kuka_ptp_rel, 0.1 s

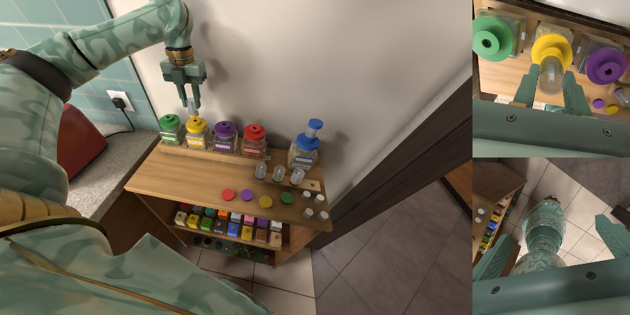R joints 160 74 -110 124 -116 151 -159, 299 -340 324, 0 -1 -100, -49 -87 1, 110. L joints 109 61 -86 92 143 -130 95, 497 378 203, 0 0 -100, 28 -96 0, 32. Torso joints 309. Base. Head 27 48. Camera 147 36 463, 59 31 -74, 46 -89 0

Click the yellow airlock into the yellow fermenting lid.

L: PTP_REL {A1 -0.60, A2 0.13, A3 0.15, A4 0.25, A5 -0.69, A6 0.63, A7 -0.34}
L: GRIP(24.7)
